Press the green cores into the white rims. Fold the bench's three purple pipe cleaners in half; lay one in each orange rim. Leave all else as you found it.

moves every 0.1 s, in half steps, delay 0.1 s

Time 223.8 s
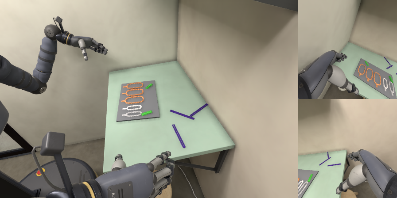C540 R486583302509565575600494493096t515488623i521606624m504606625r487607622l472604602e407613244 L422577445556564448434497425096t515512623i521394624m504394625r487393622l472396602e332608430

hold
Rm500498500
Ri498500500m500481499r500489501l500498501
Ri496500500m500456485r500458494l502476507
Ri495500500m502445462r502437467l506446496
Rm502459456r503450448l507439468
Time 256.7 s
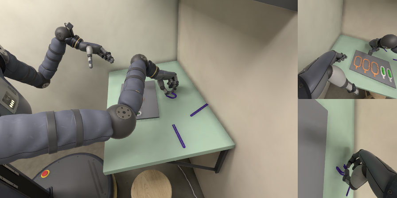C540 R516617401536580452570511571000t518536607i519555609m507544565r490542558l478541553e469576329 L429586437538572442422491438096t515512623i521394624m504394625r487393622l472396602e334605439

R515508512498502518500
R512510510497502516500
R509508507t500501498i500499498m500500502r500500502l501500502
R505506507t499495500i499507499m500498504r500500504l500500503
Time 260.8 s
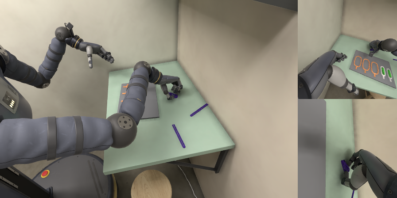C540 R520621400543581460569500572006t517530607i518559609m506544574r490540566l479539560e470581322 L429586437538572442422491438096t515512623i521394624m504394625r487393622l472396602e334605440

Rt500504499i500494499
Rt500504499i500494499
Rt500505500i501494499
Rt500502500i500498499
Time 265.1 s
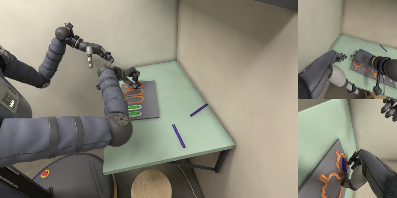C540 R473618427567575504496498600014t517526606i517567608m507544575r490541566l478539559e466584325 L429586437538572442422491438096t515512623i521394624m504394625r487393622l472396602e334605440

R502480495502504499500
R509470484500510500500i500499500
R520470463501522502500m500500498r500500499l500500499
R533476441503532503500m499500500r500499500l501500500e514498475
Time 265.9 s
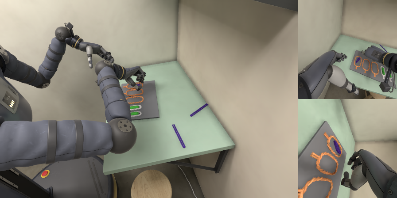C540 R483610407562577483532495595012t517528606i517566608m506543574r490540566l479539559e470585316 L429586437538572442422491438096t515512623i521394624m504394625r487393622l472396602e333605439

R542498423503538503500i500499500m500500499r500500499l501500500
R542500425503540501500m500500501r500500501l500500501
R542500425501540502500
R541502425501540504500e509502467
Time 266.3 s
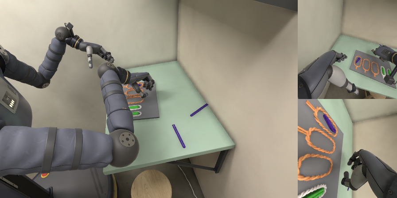C540 R491610392555578470555494584010t517529606i517565608m506543574r490540566l479539559e471587309 L429586437538572442422491438096t515512623i521394624m504394625r487393622l472396602e333605439

R542504425503540503500
R542504425503540501500
R542504425501538502500
R542506425501538504500
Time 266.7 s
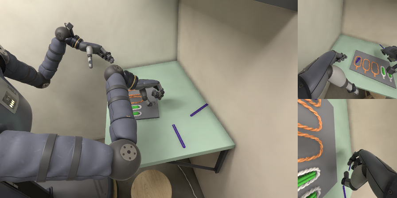C540 R500611373540580456579494561010t517529606i517565608m506543574r490540566l478539560e473588301 L429586437538572442422491438096t515512623i521394624m504394625r487393622l472396602e334605439

R541508425503538503500
R541510427503538503500
R541514427503538503500e503498469
R535518438501534502500
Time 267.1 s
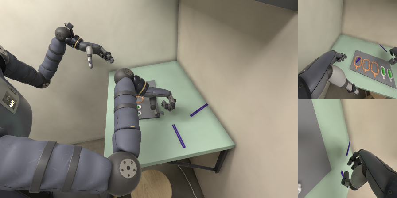C540 R509613357524582449593495537010t517529606i517565608m506543574r490540566l478539560e473589294 L429586437538572442422491438096t515512623i521394624m504394625r487393622l472396602e334605439

R524518457501526502500
R514514475500516500500
R505506490500506500500
hold
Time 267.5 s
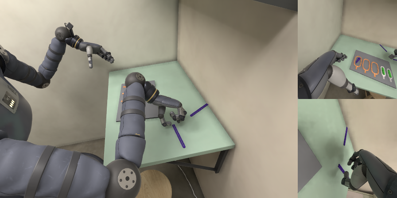C540 R512616351517583447597496524010t517529606i517565608m506543574r490540566l478539560e473589291 L429586437538572442422491438096t515512623i521394624m504394625r487393622l472396602e333605439

hold
R500500500
R500506500
R499516498
R499524498
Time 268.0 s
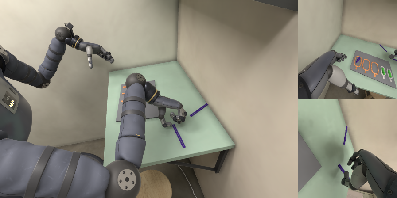C540 R512617350517583447597496524010t517529606i517565608m506543574r490540566l478539560e472590291 L429586437538572442422491438096t515512623i521394624m504394625r487393622l472396602e333605439

R500528500
R500524500t500505500i500495500
R500514500
R500506500i501495500
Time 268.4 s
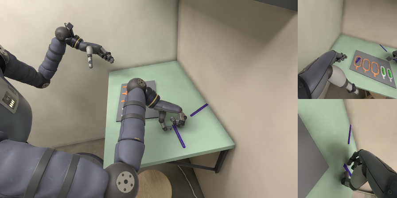C540 R512622350517583447597496524006t517532606i518562608m506543574r490540566l478539560e471592291 L429586437538572442422491438096t515512623i521394624m504394625r487393622l472396602e333605439

Ri501495500
Ri501495500
Rt501502500i500495500
Rt501503500i500495500
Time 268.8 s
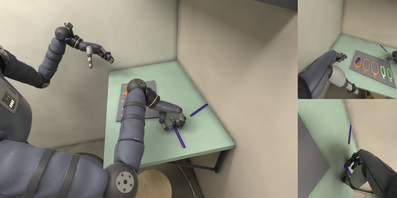C540 R512622351517583447597495524002t517534606i519558607m506543574r490540566l478539560e471592291 L429586437538572442422491438096t515512623i521394624m504394625r487393622l472396602e333605439

Rt501503500i500496500
Rt501503500i501495500
Rt501503500
Rt501504500i501495500
Rt500501500i500497500
Rt501503498i501496498m500500499r500500499
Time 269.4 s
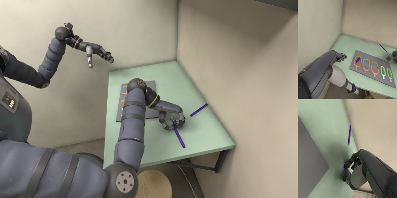C540 R512622351517583447597495524000t517536607i519555608m506543574r490540566l478539560e471592291 L429586437538572442422491438096t515512623i521394624m504394625r487393622l472396602e333605439

Rt501506496i501493496m500500497r500500497l501500498
Rt502509495i502491495
R497500499m500500497r500500497l501501497
R497486499m500500497r500500497
R498468501503498503500m500500497r500500497l501500497
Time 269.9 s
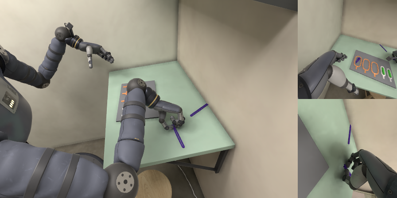C540 R512621351517583447597496524000t518536607i521555608m506544570r490540562l479540557e471591291 L429586437538572442422491438096t515512623i521394624m504394625r487393622l472396602e333605439

R500452504514496508500t500506497i499494497m500500497r500500497l500500498
R498448511522492513500t500504498i499496498m500500497r500500497l500500498
R498450518527490516500m500500497l500500498
R498454522528490517500r500501498l500501498e509488490
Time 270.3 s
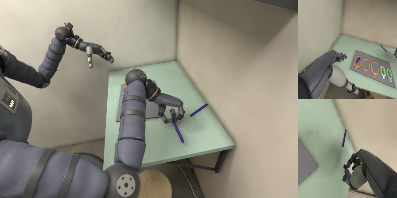C540 R511610354511592462595501530000t518535607i519555608m506544566r490540559l479540553e473589289 L429586437538572442422491438096t515512623i521394624m504394625r487393622l472396602e333605439

R497458527528488519500m500501498
R497462531530488519500m500501499r499502499
R494466534530488519500
R492470537530488519500
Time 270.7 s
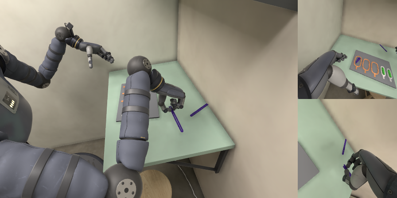C540 R510602362500599484592506539000t518535607i519555608m506544565r490542558l479541552e474588289 L429586437538572442422491438096t515512623i521394624m504394625r487393622l472396602e334605440

R493472539530490517500
R494476541530490517500
R494478543530488519500
R493480545530488519500
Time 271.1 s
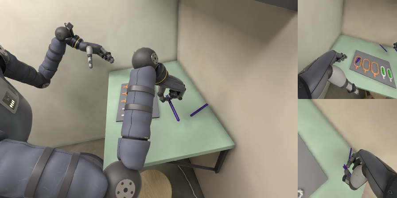C540 R508597372487599505587509548000t518535607i519554608m506544565r490542558l479541552e473589291 L429586437538572442422491438096t515512623i521394624m504394625r487393622l472396602e334605440

R493484545530488519500i500496498
R493488545530490519500
R494490547532490518500
R492492548532488516500
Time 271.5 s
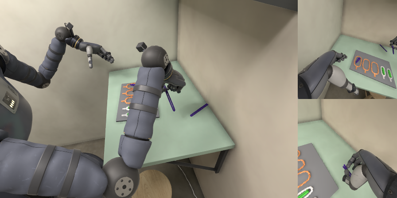C540 R506594382473593525582508557000t518535607i519554608m506544565r490542558l479541552e471592295 L429586437538572442422491438096t515512623i521394624m504394625r487393622l472396602e334605440

R492496548530488517500
R492500548530490519500
R492506548530490519500t500505497
R492510548530488517500
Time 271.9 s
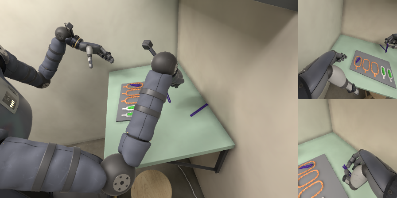C540 R504594392460583540576506564000t518535607i519554608m506544565r490542558l479541552e467596300 L429586437538572442422491438096t515512623i521394624m504394625r487393622l472396602e334605440

R493518545530488517500
R494526536528490517500
R495526521522492513500
R497520510514496508500
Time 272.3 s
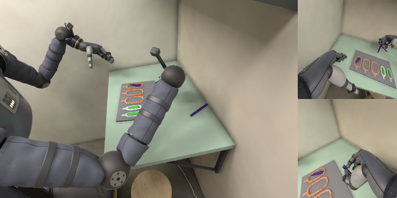C540 R502598400448569551570501571000t518535607i519554608m506544565r490542558l479541552e463600304 L429586437538572442422491438096t515512623i521394624m504394625r487393622l472396602e334605440

hold
R500502500503500501500
hold
hold
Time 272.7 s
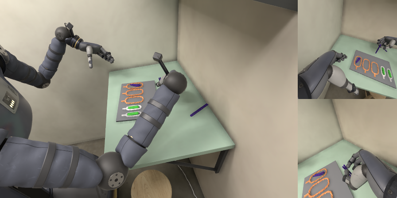C540 R502599401446566553570500571000t518535607i519554608m506544565r490542558l479541552e462601304 L429586437538572442422491438096t515512623i521394624m504394625r487393622l472396602e334605440

R508506493509500507500
R515512484516500515500
R521516477512500515500
R523512476504500505500
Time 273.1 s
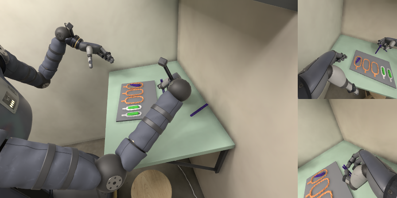C540 R505601397441557557570500571000t518535607i519554608m506544565r490542558l479541552e461602302 L429586437538572442422491438096t515512623i521394624m504394625r487393622l472396602e334606440

R525510476493500492500
R525508476483500483500
R519506482479500478500
R509506490476500475500
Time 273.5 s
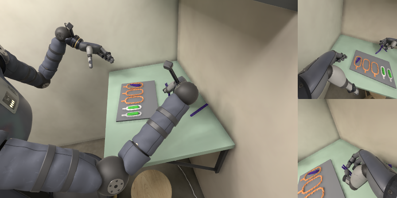C540 R510603393448568551570500571000t518535607i519554608m506544565r490542558l479541552e464600300 L429586437538572442422491438096t515512623i521394624m504394625r487393622l472396602e334606440

R503506497475500473500
R500506500475500473500
R500510500474500476500
R498510501474500476500
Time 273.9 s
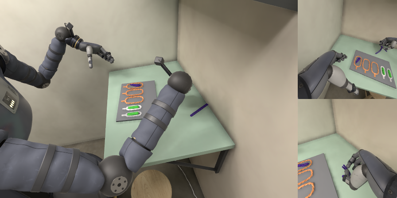C540 R511606392464587535570500571000t518535607i519554608m506544565r490542558l479541552e466597299 L429586437538572442422491438096t515512623i521394624m504394625r487393622l472396602e334606440

R499508503476500475500
R498508501476500475500
R498510501476500475500
R498510501476500475500
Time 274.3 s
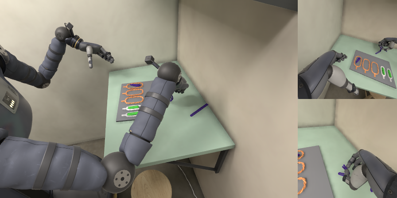C540 R511608392480596520570500571000t518535607i519554608m506544565r490542558l479541552e468594300 L429586437538572442422491438096t515512623i521394624m504394625r487393622l472396602e334606440

R499512503476500475500
R499510503476500475500
R497512503476500475500
R497514503476500475500
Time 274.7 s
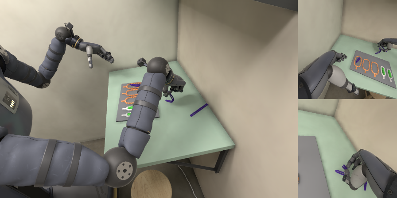C540 R511611391498600503570500571000t518535607i519554608m506544565r490542558l479541552e469592303 L429586437538572442422491438096t515512623i521394624m504394625r487393622l472396602e334605440

R496514501476500475500
R498514501474500476500
R499516503474500476500
R497516503476500475500
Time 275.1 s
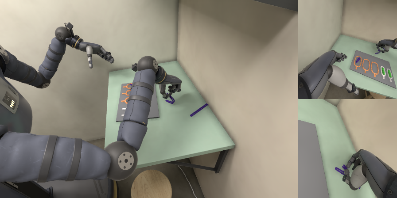C540 R512614391516597484570500571000t518535607i519554608m506544565r490542558l479541552e470591307 L429586437538572442422491438096t515512623i521394624m504394625r487393622l472396602e334605440

R496516501476500475500
R498516501476500475500
R497518503476500475500e499490522
R497516503476500477500
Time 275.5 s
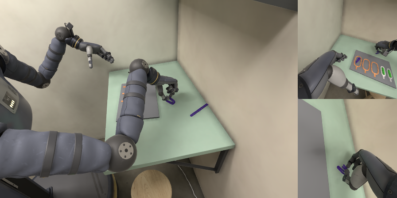C540 R512617391535587465570500571000t518535607i519554608m506544565r490542558l479541552e469590311 L429586437538572442422491438096t515512623i521394624m504394625r487393622l472396602e334605440

R504506505487500494500
R507496508497500514500
R514492510502500523500
R516494513505500524500
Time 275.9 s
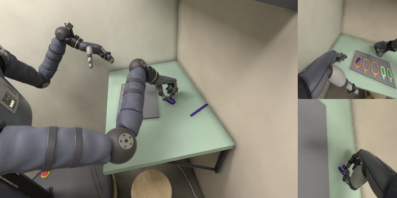C540 R514617393528588462570508571000t518535607i519554608m506544565r490542558l479541552e469587315 L429586437538572442422491438096t515512623i521394624m504394625r487393622l472396602e334605440

R516500515502502523500
R516504513501502521500
R513508512498502518500
R512510510497502516500m500500501
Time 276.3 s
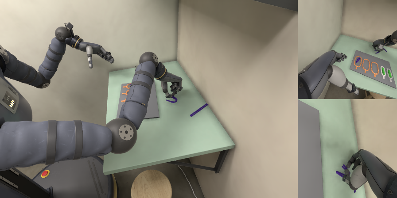C540 R516618395514591462569519570000t518536607i519554608m506544565r490542558l479541552e469583321 L429586437538572442422491438096t515512623i521394624m504394625r487393622l472396602e334605440

R508508510t500501499i500501499m500500502r500500502l500500502
R506508504t500495501i499508500m500498504r501497503
R503504503t499491500i498513500m500497506r500498506l500499504
Rt499491500i498512500m500500507r500500504
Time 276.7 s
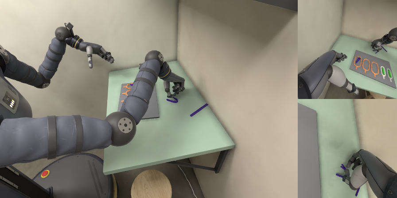C540 R517620397511592461569521570008t517530607i518564608m506542570r490540562l478540556e469581323 L429586437538572442422491438096t515512623i521394624m504394625r487393622l472396602e334605440

Rr500501503
Ri500502500r500500502l500500502
Rm500500501r500500502
Rr500500502
R499498498t500495500i499504500l501500501
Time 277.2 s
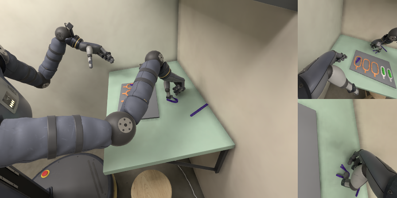C540 R517620397512592462569520570014t517527606i517568608m506543574r490540565l478540558e469581323 L429586437538572442422491438096t515512623i521394624m504394625r487393622l472396602e334605440

R499490498499496498500t500494500i499506500
R499484498500492494500
R500480496501486487500l500499501
R501482491501482480500
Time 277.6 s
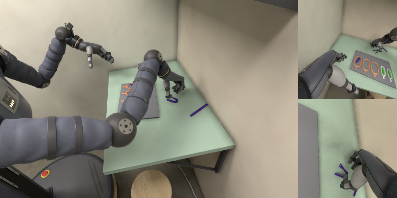C540 R518616396521591463564516575022t517521606i516573608m506543574r490540566l479539559e470582321 L429586437538572442422491438096t515512623i521394624m504394625r487393622l472396602e334605440

R501486485500478477500
R501492480502478476500
R501498478502478476500
R501504480500478477500
